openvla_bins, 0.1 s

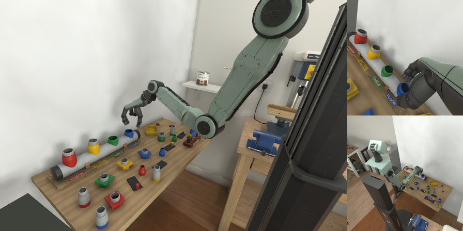R -238 44 945, -12 91 40, -94 -23 24, 53, tips 20 20 149, 31 92 150, 8 92 150, -14 48 80. Base. Camera 610, 10 -92 -38

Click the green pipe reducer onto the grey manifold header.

141 127 140 128 123 126 118 128 128 128 128 128 128 128 128 128 128 128 128 128 128 128
